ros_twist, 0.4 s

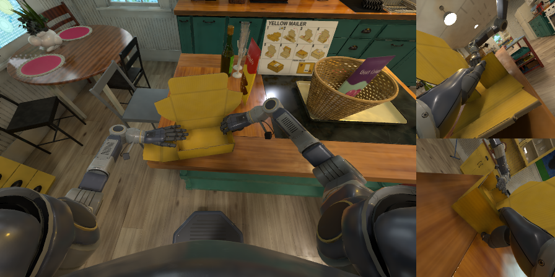R 531 -107 20, 24 23 -94, -21 96 19, 4, tips 14 45 122, 21 64 123, 4 64 123, -13 65 121, -27 68 109. L 464 166 1, 4 -60 -80, -6 80 -60, 25, tips 56 -104 74, 19 -137 104, 4 -151 106, -17 -144 98, -41 -127 80. Base. Head 0 57. Camera 101 -2 627, 54 0 -84, 0 -100 0

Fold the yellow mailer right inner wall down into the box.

right_twist: {linear: {x: 0.001, y: 0.000, z: -0.007}, angular: {x: 0.08, y: -0.40, z: 0.00}}
right_gripper: {position: 0.000}
right_thumb: {thumb_x: 0.000, thumb_y: 0.000, thumb_z: 0.000}
right_index: {index_x: 0.000, index_y: 0.000, index_z: 0.000}
right_middle: {middle_x: 0.000, middle_y: 0.000, middle_z: 0.000}
right_ring: {ring_x: 0.000, ring_y: 0.000, ring_z: 0.000}
right_little: {little_x: 0.000, little_y: 0.003, little_z: 0.000}
left_twist: {linear: {x: 0.000, y: 0.001, z: 0.000}, angular: {x: 0.00, y: 0.00, z: 0.00}}
left_gripper: {position: 0.025}
left_thumb: {thumb_x: 0.000, thumb_y: 0.000, thumb_z: 0.000}
left_index: {index_x: 0.000, index_y: 0.000, index_z: 0.000}
left_middle: {middle_x: 0.000, middle_y: 0.000, middle_z: 0.000}
left_ring: {ring_x: -0.002, ring_y: -0.001, ring_z: -0.005}
left_little: {little_x: 0.005, little_y: 0.002, little_z: 0.003}
cmd_vel: {linear: {x: 0.000, y: 0.000}, angular: {z: 0.000}}
head: {pan: 0.00, tilt: 0.00}
